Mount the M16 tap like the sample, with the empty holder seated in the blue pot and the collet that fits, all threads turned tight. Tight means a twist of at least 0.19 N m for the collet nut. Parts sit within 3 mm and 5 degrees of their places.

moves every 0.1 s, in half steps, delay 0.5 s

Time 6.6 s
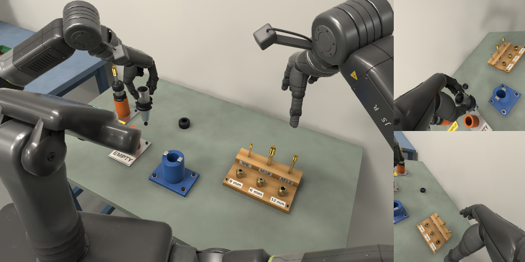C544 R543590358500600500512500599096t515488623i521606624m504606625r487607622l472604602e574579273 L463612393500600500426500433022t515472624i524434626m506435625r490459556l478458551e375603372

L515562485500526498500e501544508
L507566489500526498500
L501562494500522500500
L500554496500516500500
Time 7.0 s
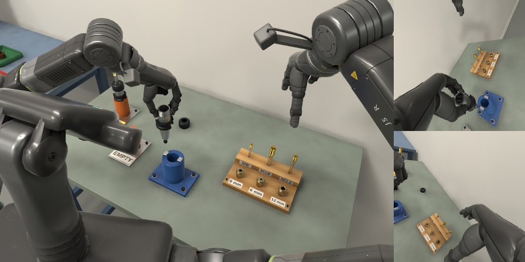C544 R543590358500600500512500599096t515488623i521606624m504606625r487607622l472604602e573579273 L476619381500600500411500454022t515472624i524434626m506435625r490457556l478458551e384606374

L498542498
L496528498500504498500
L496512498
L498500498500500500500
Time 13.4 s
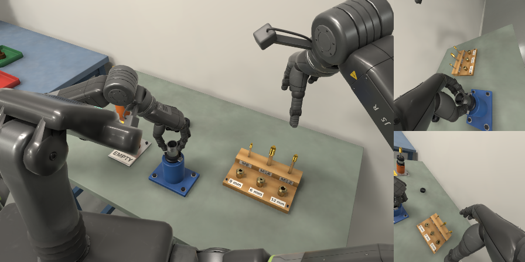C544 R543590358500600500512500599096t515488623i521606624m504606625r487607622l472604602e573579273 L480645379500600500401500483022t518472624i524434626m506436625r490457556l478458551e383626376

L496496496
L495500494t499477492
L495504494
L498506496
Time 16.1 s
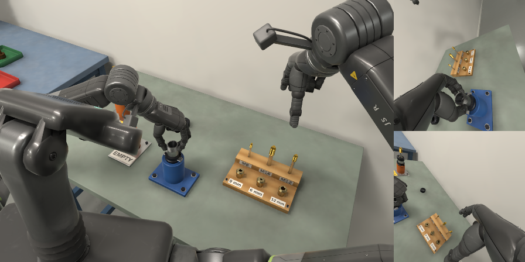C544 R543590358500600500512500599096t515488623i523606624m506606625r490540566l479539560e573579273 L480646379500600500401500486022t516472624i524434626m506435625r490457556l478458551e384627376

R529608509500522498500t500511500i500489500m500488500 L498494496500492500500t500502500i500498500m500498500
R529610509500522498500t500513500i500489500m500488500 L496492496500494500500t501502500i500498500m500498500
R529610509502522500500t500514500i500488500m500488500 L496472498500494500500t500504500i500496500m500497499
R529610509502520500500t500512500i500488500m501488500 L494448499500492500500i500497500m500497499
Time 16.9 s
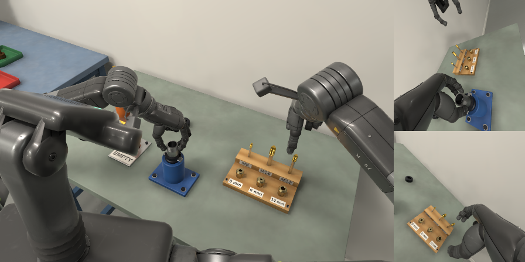C544 R552619361500600500531500595061t515508624i524582626m506585625r490540566l479539559e581594273 L480645378500600500403500477029t516475625i524431626m506431626r490457556l478458551e383626376

R502568502i500498500e500626526 L385468517500486500500r501503505l500501504
R500558500t501510498i499494499m500495498r500500498l500501498e493606515 L381478517500486500500r501502504l500500503
R502542498t500501500i500499500m500499500r501500500l500501500 L379486517500486500500l500500503
R500524496i500502500r500500501 L379486515500486500500r500500502l501500502
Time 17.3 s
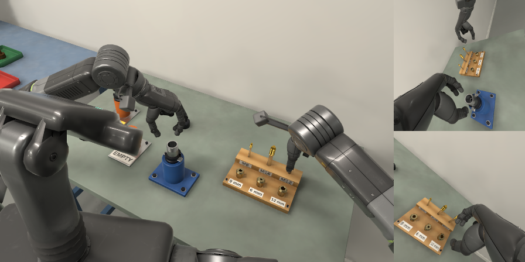C544 R557642363500600500544500590036t515521624i524571626m506573625r490540566l479539559e587612275 L476630379500600500405500470034t516478625i524429625m506428625r490458557l478458552e383618376

R498508498500500500500m500502501r500500501l500500501 L379486515500486502500r499499502l501501502
R498500498 L379486517500486502500e415504448
L381486517498486502500e421504445
L387486517498486500500e429508444
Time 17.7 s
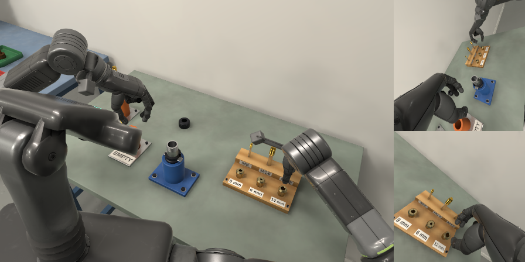C544 R558656364500600500545500590027t516526624i523567625m507569624r490540565l479539559e587635280 L453624383501600500408501461032t515477625i524429626m506430625r491461563l478460557e367616372

L409488513500488500500e448506455
L430492509500492500500
L456494504500496502500
L474494502
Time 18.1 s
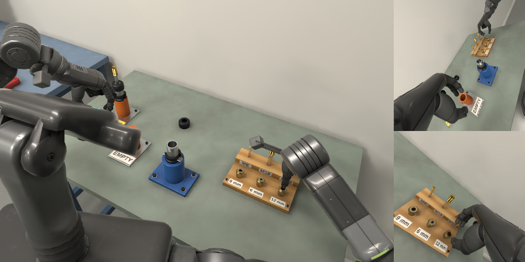C544 R558658364500600500545500589032t515523624i524570625m507570625r490540566l479539559e586640280 L429621386500600500412500452032t515477625i524429626m506430625r490460565l479461559e348619362

hold
L496498500500498500500
hold
hold
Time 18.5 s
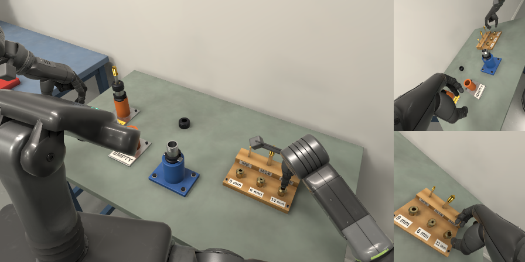C544 R558658363500600500545500589032t515523624i524570625m507570625r490540566l479539559e586640280 L412620389501600500416501446032t515477625i524429626m506430625r490460566l479461559e337620353

hold
hold
hold
R498496498
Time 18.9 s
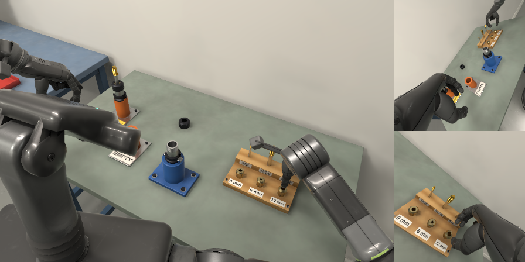C544 R558658363500600500545500589032t515523624i524570625m507570625r490540566l479539559e586640280 L410619389500600500417500445032t515477625i524429626m506430625r490460566l479461559e335620351

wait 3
R500514498
R500532498
R500542498
R500542500
R500538500
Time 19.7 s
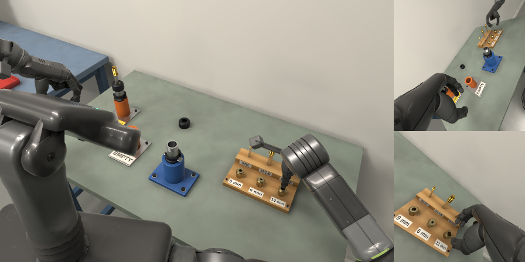C544 R558658363500600500545500589032t515523624i524570625m507570625r490540566l479539559e587640280 L410619389500600500417500445032t515477625i524429626m506430625r490460566l479461559e335620351

R498532498t500504500i500497500m500497500
R498522498t500506500i500495500m500495500
R498512498i500495500m500495500
R500506498t500505500i500495500m500495500
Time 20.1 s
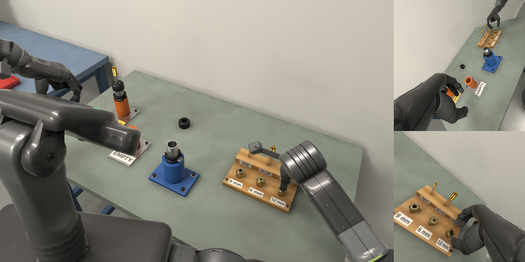C544 R558663363500600500545500589032t515523624i524570625m507570625r490540566l479539559e585646279 L410619389500600500417500445032t515477625i524429626m506430625r490460566l479461559e335620351

Rt500504500i500495500m500495500
Rt500504500i500495500m500499500
Rt500501499i500499499m500499499
Rt500506498i500498499m500497498r500500499l500500499
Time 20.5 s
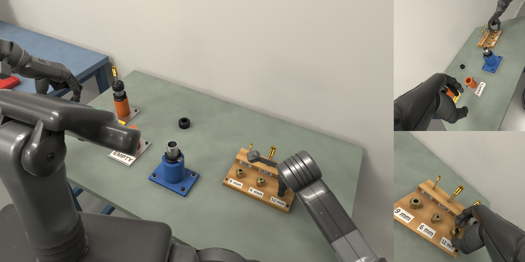C544 R558670364500600500545500589027t515526624i524568625m507568625r490540566l479539559e584651277 L410619389500600500417500445032t515477625i524429626m506430625r490460566l479461559e335620351

Rt501510497i499496499m499494498r500500497l500500497
Rt501509498i499496499m500495499l501500497
R498486498r500500497
R498464498500496500500t500508498r500500497l501501498
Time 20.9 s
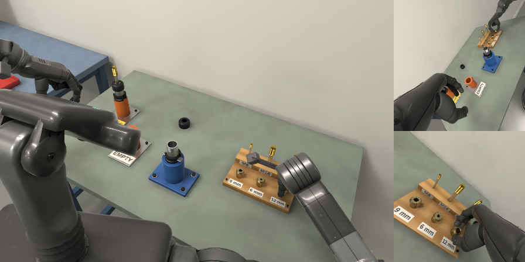C544 R558671364500600500545500590020t515529625i524563626m507564626r490540566l479539559e583651277 L410619389500600500417500445032t515477625i524429626m506430625r490460566l479461559e335620351

R496438500500494500500l501500498
R492416501500492500500r500500497l500500498
R482414502500492500500t500509498m499495498r500500497l500500498
R474424502500492500500t500510497i499496498m499494497l500500498
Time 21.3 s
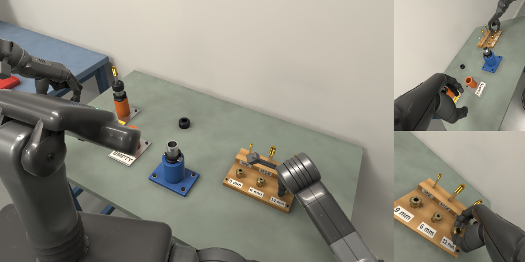C544 R558671363500600500545500589018t515530624i524563626m506564625r490540564l478540557e583651277 L410619389500600500417500445032t515477625i524429626m506430625r490460566l479461559e335620351

R472438503500494500500t501512497i499495499r500501497l500501498e502332478
R470444503500494500500l500501498e488340477
R447442509500492502500e472344499
R419442516502490502500t500511497r499501499l500501499
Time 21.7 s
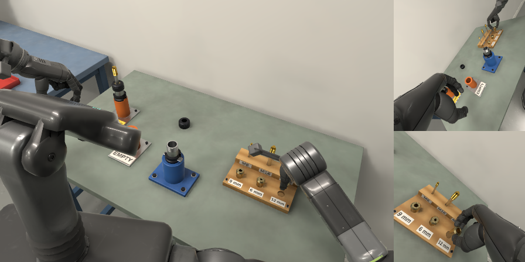C544 R558661364500600500542500591018t515530624i524563625m507564626r490540561l479540555e586643279 L410619389500600500417500445032t515477625i524429626m506430625r490460566l479461559e335620351

R398452522502488500500
R388466523500488500500
R385476521500488502500r500502499
R385478521500488502500
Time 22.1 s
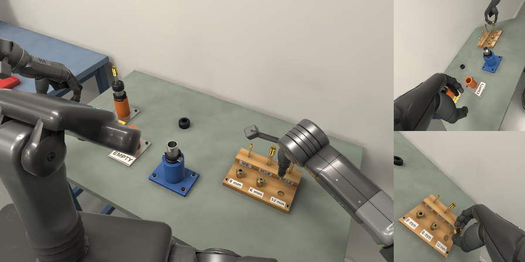C544 R554649364501600500538500593018t515530624i523563625m506564625r490540558l479540553e587612276 L410619389500600500417500445032t515477625i524429626m506430625r490460566l479461559e335620351

R385480521500488502500
R383480521500488502500e441450574
R383482521502488502500e458478584
R387482521502488502500e464496592
